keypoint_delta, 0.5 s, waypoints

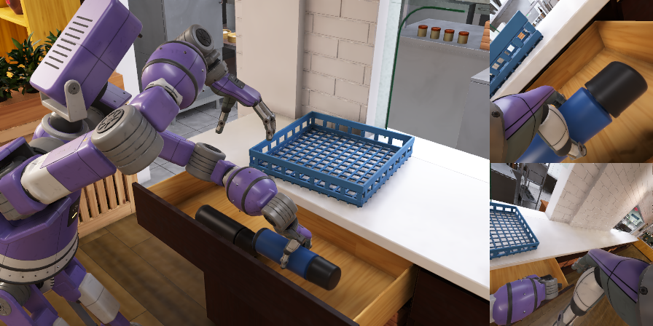R -9 454 993, 0 100 0, 98 0 -17, 96, tips 15 -12 123, 21 106 124, 4 106 125, -13 107 122. L 120 875 1045, -19 98 1, -70 -14 -70, 64, tips 16 -7 124, 21 -85 125, 4 -86 125, -13 -88 122. Camera 991, -1 48 88, 100 2 0

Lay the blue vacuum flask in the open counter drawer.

R500500500 L500506499509501511488498490t500467495i500518498m500509499r500504500
